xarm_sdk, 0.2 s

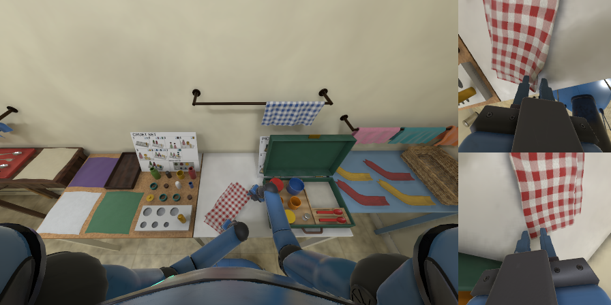R 541 -139 35, 26 30 -92, 59 71 40, 24. L 349 19 33, 25 30 -92, -59 -71 -39, 24. Base. Head 0 50. Camera 152 0 962, 62 0 -78, 0 -100 0
right.set_servo_cartesian([541.0, -138.8, 34.9, 156.7, 0.2, 140.2])
right.set_gripper_position(215)
left.set_servo_cartesian([349.1, 19.4, 33.0, -157.2, 0.0, -39.5])
left.set_gripper_position(214)
base.move(0.0, 0.0, 0.0)
head.move(0.1, 50.1)

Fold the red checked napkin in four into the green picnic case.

right.set_servo_cartesian([539.8, -141.0, 49.6, 159.2, 0.2, 140.5])
left.set_servo_cartesian([347.1, 17.5, 47.8, -159.9, 0.0, -39.5])
base.move(0.0, 0.1, 0.0)
head.move(0.0, 50.1)
